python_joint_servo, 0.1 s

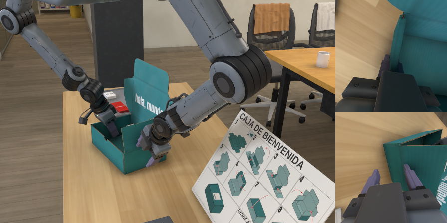R joints 14 45 -86 98 -11 -17 -73, 188 -68 85, 8 59 -80, 11 79 60, 66. L joints -3 42 -66 90 9 -40 59, 256 220 24, 36 -5 -93, -14 -99 0, 14. Torso joints 674. Base. Camera -457 -859 706, 62 66 -42, 74 -68 2
right.servo_j([0.240, 0.781, -1.502, 1.714, -0.187, -0.290, -1.273])
right.gripper.move(0.066)
left.servo_j([-0.057, 0.733, -1.151, 1.578, 0.153, -0.704, 1.028])
left.gripper.move(0.014)
torso.move(0.674)
base.move(0.000, 0.000, 0.000)

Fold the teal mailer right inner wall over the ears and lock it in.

right.servo_j([0.243, 0.769, -1.500, 1.713, -0.190, -0.298, -1.269])
left.servo_j([-0.055, 0.726, -1.155, 1.564, 0.163, -0.692, 1.023])
left.gripper.move(0.010)
